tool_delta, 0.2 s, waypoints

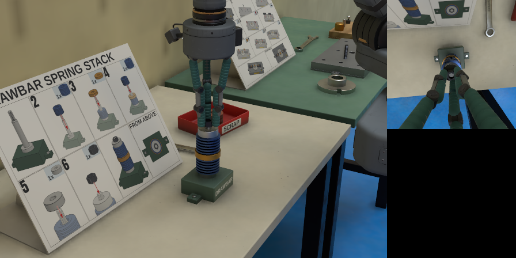R 29 466 1081, 0 100 0, -11 0 99, 18. Camera 631, 0 41 91, 100 0 0

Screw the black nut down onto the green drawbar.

R500499502500500511511
